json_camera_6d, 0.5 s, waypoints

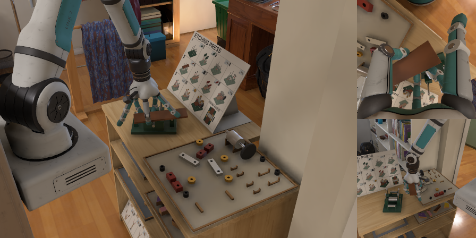R -109 -12 1285, 8 83 55, -13 -53 83, 59, tips 0 -38 146, 100 -32 140, 21 30 146, -21 30 146, -104 -34 137. Base. Camera 842, -1 -83 -55
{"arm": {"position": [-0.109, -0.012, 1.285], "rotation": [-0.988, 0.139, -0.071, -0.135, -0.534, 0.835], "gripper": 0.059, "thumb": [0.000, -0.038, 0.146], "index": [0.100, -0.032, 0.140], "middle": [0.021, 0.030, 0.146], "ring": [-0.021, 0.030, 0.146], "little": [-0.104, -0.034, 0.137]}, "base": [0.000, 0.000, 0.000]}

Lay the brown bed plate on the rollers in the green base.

{"arm": {"position": [-0.191, -0.105, 1.387], "rotation": [-0.995, 0.086, 0.052, -0.004, -0.549, 0.836], "gripper": 0.044, "thumb": [0.000, -0.021, 0.140], "index": [0.104, -0.034, 0.136], "middle": [0.014, 0.019, 0.141], "ring": [-0.015, 0.018, 0.141], "little": [-0.108, -0.035, 0.133]}, "base": [0.000, 0.000, 0.000]}
